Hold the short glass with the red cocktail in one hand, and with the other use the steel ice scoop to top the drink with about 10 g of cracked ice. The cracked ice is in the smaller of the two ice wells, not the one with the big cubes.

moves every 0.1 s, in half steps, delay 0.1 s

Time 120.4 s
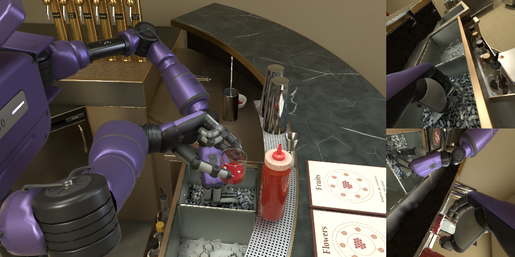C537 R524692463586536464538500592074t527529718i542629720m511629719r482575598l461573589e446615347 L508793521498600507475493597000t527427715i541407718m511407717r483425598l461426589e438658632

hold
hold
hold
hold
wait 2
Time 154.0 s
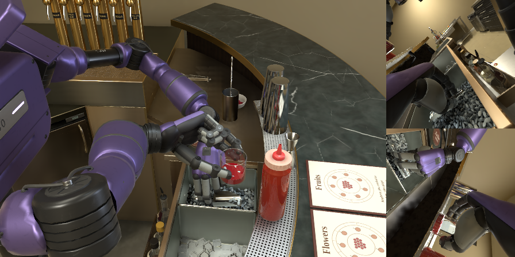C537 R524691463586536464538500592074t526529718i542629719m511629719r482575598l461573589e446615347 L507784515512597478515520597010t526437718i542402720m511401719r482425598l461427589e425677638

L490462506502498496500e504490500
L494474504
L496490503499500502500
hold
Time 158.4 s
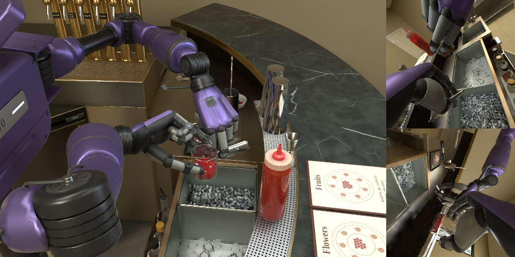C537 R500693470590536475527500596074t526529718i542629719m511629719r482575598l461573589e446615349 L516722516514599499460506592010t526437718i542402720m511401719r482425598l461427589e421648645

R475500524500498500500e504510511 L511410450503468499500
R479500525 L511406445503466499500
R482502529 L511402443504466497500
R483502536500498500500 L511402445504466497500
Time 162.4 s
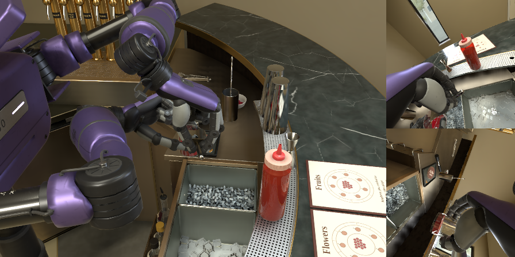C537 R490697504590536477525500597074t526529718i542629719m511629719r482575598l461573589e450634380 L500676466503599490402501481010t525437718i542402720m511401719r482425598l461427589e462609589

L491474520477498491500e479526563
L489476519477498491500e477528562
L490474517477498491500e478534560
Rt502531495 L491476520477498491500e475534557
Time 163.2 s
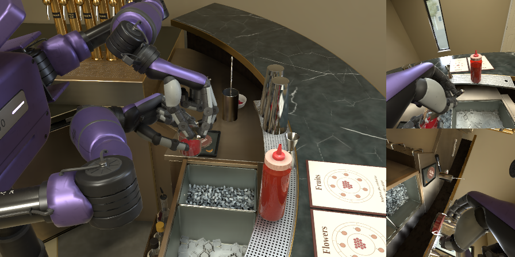C537 R490697504590536477525500597074t527529718i542629719m511629719r482575598l461573589e450634380 L498666472516590459403508478010t525437718i542402720m511401719r482425598l461427589e450618615

L495496502497500501500
hold
hold
hold
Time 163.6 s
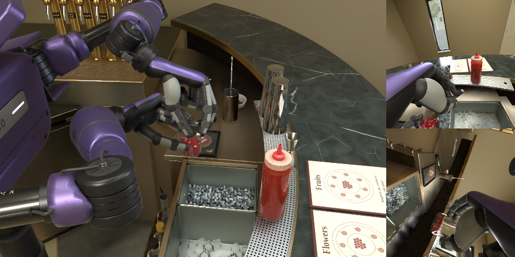C537 R490697504590536477525500597074t527529718i542629719m511629719r482575598l461573589e450634380 L498666472516589458403507478010t525437718i542402720m511401719r482425598l461427589e449619616

hold
hold
hold
hold
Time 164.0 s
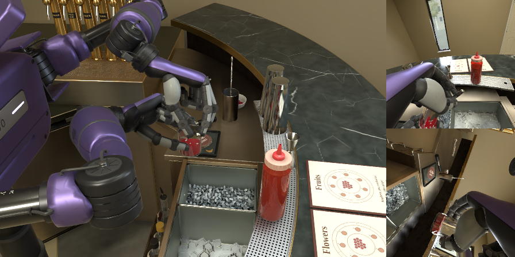C537 R490697504590536477525500597074t527529718i542629719m511629719r482575598l461573589e450634380 L498666472516590458403507478010t525437718i542402720m511401719r482425598l461427589e449619616

L496496498
Lt505470490m499514494r500499499
hold
hold
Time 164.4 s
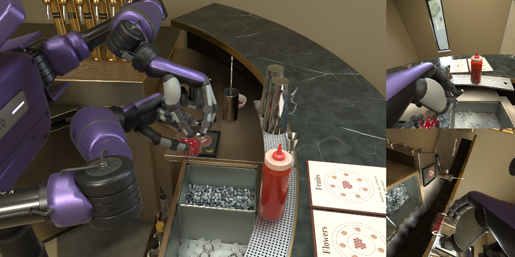C537 R490697504590536477525500597074t527529718i542629719m511629719r482575598l461573589e450634380 L498666472516590458403507478010t526437718i542402720m511401719r483425598l461427589e449619616

hold
hold
hold
L497494496503500499500
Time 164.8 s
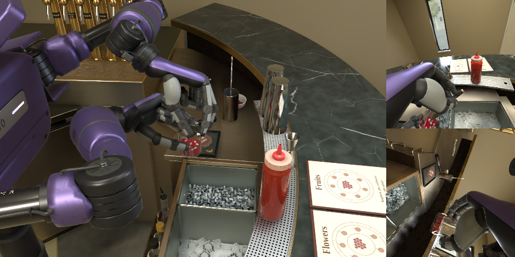C537 R490697504590536477525500597074t527529718i542629719m511629719r482575598l461573589e450634380 L498666472516590458403507478010t526437718i542402720m511401719r483425598l461427589e449619616

L498492495507500499500
L502488492511502501500
L503486495516504503500
L508486511519506502500
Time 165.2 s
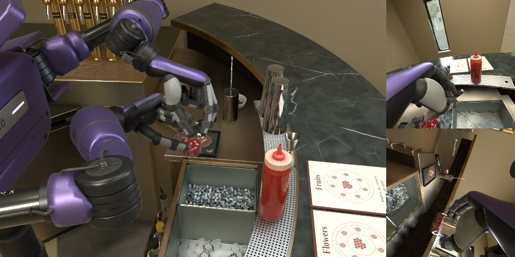C537 R490697504590536476525500597074t527529718i542629719m511629719r482575598l461573589e450634380 L499665471515593465402508480010t526437718i542402720m511401719r483425598l461427589e451615611

L511492528519512502500
L514502553515518501500
L515510576511522501500e456534570
L516516596506526501500e436552593
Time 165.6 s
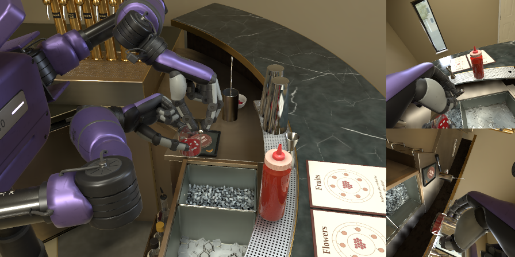C537 R490697504590536477525500597074t527529718i542629719m511629719r482575598l461573589e450634380 L501665480510596476401508491010t526437718i542402720m511401719r483425598l461427589e449615614

L517520608504528502500e423564601
L519524613504528502500e416562597
L517526612504526502500e418558585
L512528610502524501500e420552570
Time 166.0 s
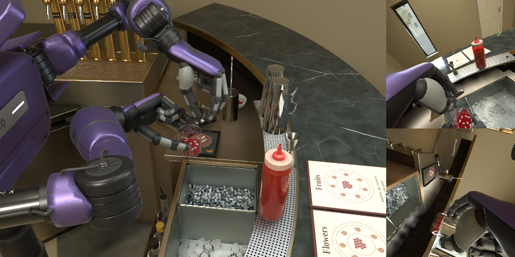C537 R490697504590536477525500597074t527529718i542629719m511629719r482575598l461573589e450634380 L506671505502598480401505516010t526437718i542402720m511401719r483425598l461427589e427627639

L506532609503518499500e422544560
L498538607504512500500
L489542603504506500500
R503496495498502499500 L479548599504500500500
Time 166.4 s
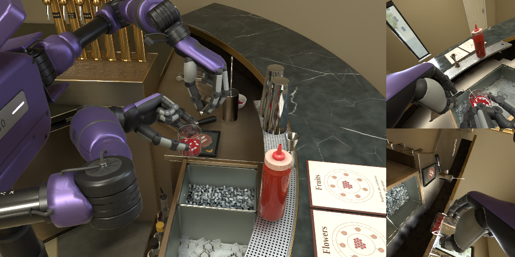C537 R490697504590536477525500597074t527529718i542629719m511629719r482575598l461573589e450634380 L506680528499599483404504529010t526437718i542402720m511401719r483425598l461427589e408636653

R510494487498504499500 L471552597504496500500
R520492476501504498500 L468554595504494500500
R529490467501504498500 L468554595504494500500
R539488456500506500500e505512443 L469556594506494501500
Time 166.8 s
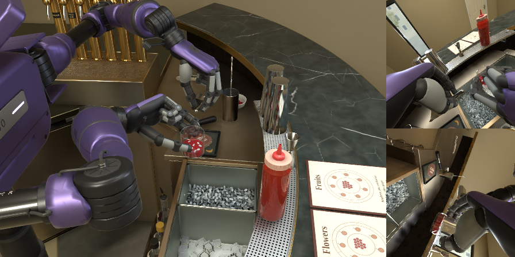C537 R493696501590535475527500596074t527529718i542629719m511629719r482575598l461573589e450633378 L501690546500599485404504526010t526437718i542402720m511401719r483425598l461427589e391641660

R546486451500508500500e505516438 L470556596507494503500
R554488448500510500500e504510436 L468556595507496503500
R560486444501510498500 L469554594505496503500
R561490442500510500500 L466558595505494503500e446514507
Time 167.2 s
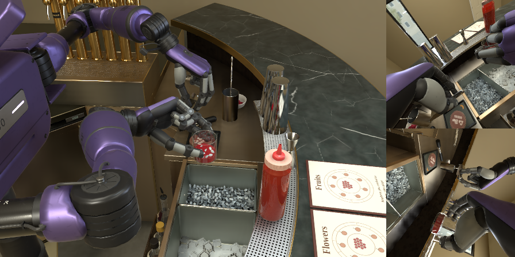C537 R506694488588536469533500594074t527529718i542629719m511629719r482575598l461573589e451633366 L494705569500599489403502523010t526437718i542402720m511401719r483425598l461427589e365645665

R563486448500508500500e496472454 L468556595506494501500e449516505
R563486451500508500500e490440469 L468554595506494501500
R562480454501508498500e485416480 L465552596506494501500
R560484453500510500500e486432482 L462554595505494503500
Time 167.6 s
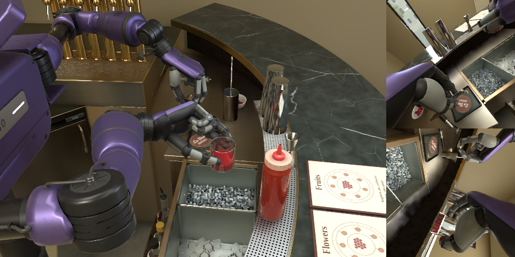C537 R520692477586535463539500592074t527529718i542629719m511629719r482575598l461573589e449621360 L487717589500600492402501520010t526437718i542402720m511401719r483425598l461427589e346648666

R563486452500510500500e491468476 L462552593504494500500
R564488453500508500500 L461548592504494500500
R559492455501506503500 L456550592504492500500
R554490461502504501500 L454546591504492500500
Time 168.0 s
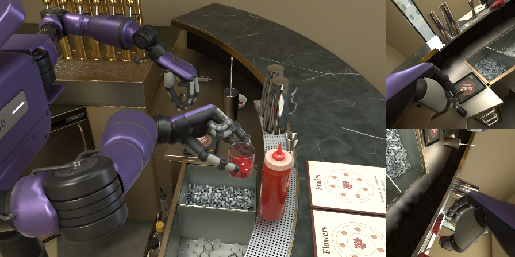C537 R534690466583535457546501589074t527529718i542629719m511629719r482575598l461573589e447614356 L479728609500600494401501516010t526437718i542402720m511401719r483425598l461427589e329648663

R549492468501502498500 L452546590504492502500e473500496
R544498472501500498500 L457546590504492500500e476504495
R544500472 L457548590504492500500e482502496
R543502474 L457548586505492503500
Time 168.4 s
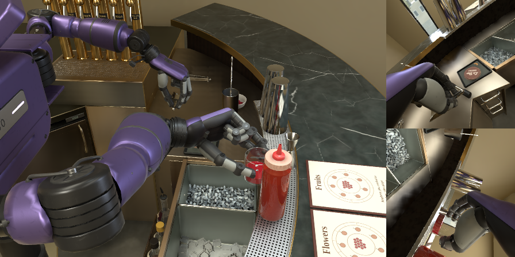C537 R544690460582536456547501588074t527529718i542629719m511629719r482575598l461573589e447614353 L471738626501600495401501512010t526437718i542402720m511401719r483425598l461427589e318649661

R542500476 L459542580504494500500
R539502479e504530482 L465542568504494500500
R536502480e504530482 L471542557
R533504482e504528487 L481536535504496502500
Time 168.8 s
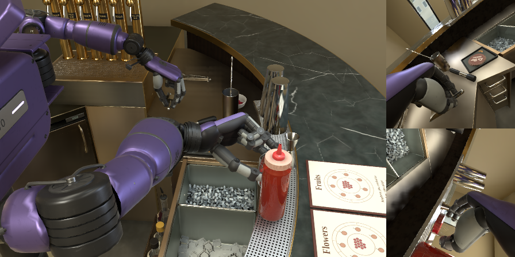C537 R554690455582535456547500588074t527529718i542629719m511629719r482575598l461573589e447616349 L464748642501600497400501508010t526437718i542402720m511401719r483425598l461427589e309648658

R527506484e505530489 L487532523
R519510489e505528494 L491530509
R512508493e505526498 L494526504
R504504497 L497522501
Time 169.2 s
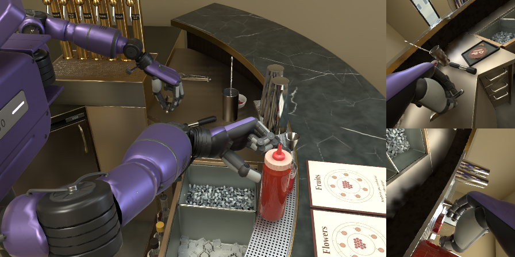C537 R560692452583536456547500588074t527529718i542629719m511629719r482575598l461573589e447619346 L461756646500600498400500506010t526437718i542402720m511401719r483425598l461427589e309648658

R498504499 L498516499
R496502500 L498510499
R496502500 L496504500
L497502501501500498500
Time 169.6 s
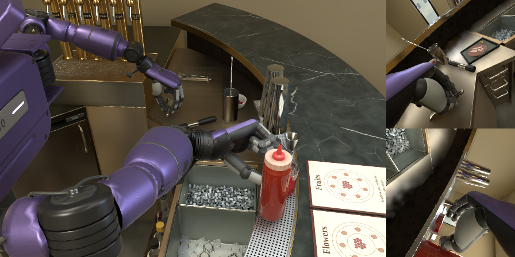C537 R560694451583535457546500589074t527529718i542629719m511629719r482575598l461573589e447620346 L462759646500600498400500506010t526437718i542402720m511401719r483425598l461427589e310648658

L497500501
R497498501
hold
Li497515495m498515493
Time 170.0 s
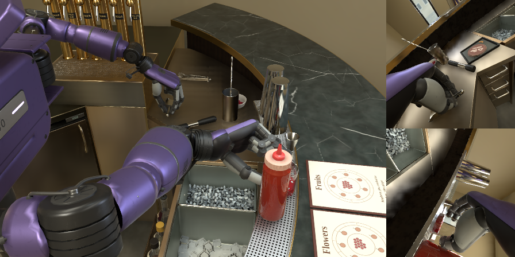C537 R560694451583535457546500589074t527529718i542629719m511629719r482575598l461573589e447620346 L462759646501600499400501506010t526437718i542402720m511401719r483425598l461427589e310648658

hold
L497498501498502499500
L499498502
L499498502500500500500
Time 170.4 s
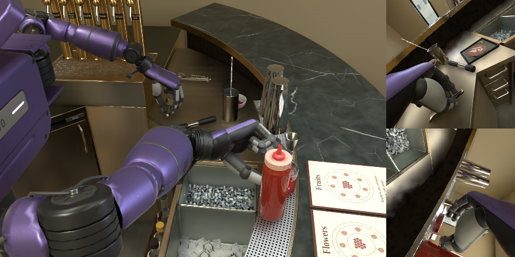C537 R560694451583535457546500589074t527529718i542629719m511629719r482575598l461573589e447620346 L462759646501600498400501507010t526437718i542401720m510401719r483425598l461427589e310648658

hold
hold
hold
hold
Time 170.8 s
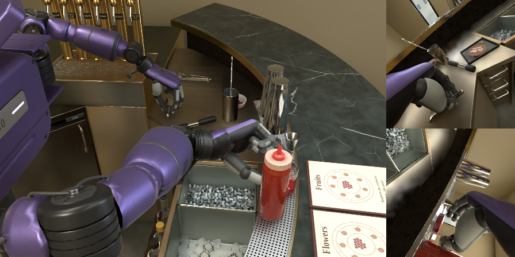C537 R560694451583535457546500589074t527529718i542629719m511629719r482575598l461573589e447620346 L462759646501600498400501507010t526437718i542401720m510401719r483425598l461427589e310648658

hold
hold
hold
Rt501516498i499492499m500493498 Lt502485496i498508498m500507497
